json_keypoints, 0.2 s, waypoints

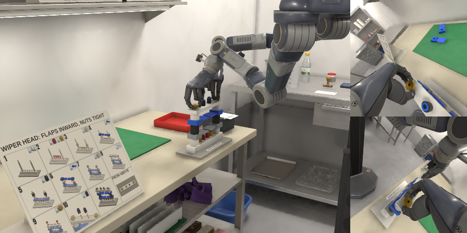R 519 -144 1089, 0 0 -100, -31 95 0, 22, tips 16 28 124, 24 64 125, 6 65 125, -10 43 56, -22 42 51. L 519 37 1090, 1 -1 -100, -34 -94 0, 23, tips 14 -27 124, 24 -65 125, 6 -65 125, -10 -43 56, -22 -42 51. Base. Camera -316 1422 1509, 54 -80 -28, -83 -56 0
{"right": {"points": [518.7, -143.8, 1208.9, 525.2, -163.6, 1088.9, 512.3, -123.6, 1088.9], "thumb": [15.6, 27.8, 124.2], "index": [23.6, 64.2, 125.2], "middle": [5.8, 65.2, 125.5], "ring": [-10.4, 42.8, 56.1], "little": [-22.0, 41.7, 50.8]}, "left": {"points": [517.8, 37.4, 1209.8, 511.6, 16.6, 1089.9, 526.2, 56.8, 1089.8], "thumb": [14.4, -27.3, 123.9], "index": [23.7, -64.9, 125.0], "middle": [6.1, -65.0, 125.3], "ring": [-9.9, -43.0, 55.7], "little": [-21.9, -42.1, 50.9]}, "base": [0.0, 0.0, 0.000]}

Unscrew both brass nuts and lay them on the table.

{"right": {"points": [520.5, -144.1, 1209.0, 514.9, -167.4, 1089.1, 525.1, -121.2, 1089.0], "thumb": [15.8, 24.5, 124.4], "index": [23.2, 67.8, 125.5], "middle": [5.9, 68.6, 125.7], "ring": [-10.6, 43.1, 56.0], "little": [-21.2, 40.7, 51.4]}, "left": {"points": [519.3, 35.6, 1209.7, 501.1, 20.1, 1089.7, 538.1, 50.9, 1089.7], "thumb": [14.8, -24.0, 124.2], "index": [23.6, -68.4, 125.3], "middle": [6.1, -68.4, 125.5], "ring": [-10.0, -43.3, 55.6], "little": [-21.5, -42.1, 50.8]}, "base": [-0.3, 0.0, 0.000]}
